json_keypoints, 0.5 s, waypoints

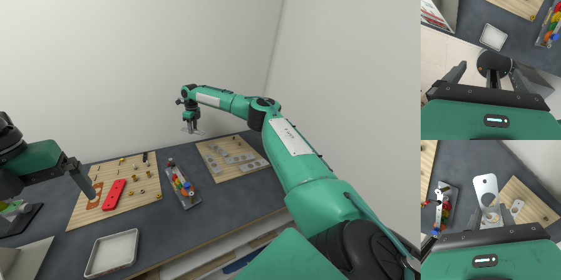R 774 -334 175, 0 1 -100, 58 -82 -1, 43. L 411 123 317, 0 0 -100, 0 -100 0, 110. Base. Head -32 33. Camera 131 -48 562, 71 -44 -55, -53 -85 0
{"right": {"points": [774.2, -335.2, 294.5, 755.7, -307.7, 175.0, 791.9, -359.3, 174.1]}, "left": {"points": [411.4, 122.8, 437.2, 411.3, 57.9, 317.1, 411.3, 187.9, 317.3]}, "base": [0.0, 0.0, 0.000], "head": [-0.560, 0.576]}

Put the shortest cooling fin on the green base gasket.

{"right": {"points": [773.8, -337.4, 294.2, 758.1, -313.7, 174.6, 788.8, -357.3, 173.8]}, "left": {"points": [411.0, 120.2, 437.6, 411.0, 55.6, 317.4, 410.9, 185.6, 317.8]}, "base": [2.6, 8.4, 0.024]}
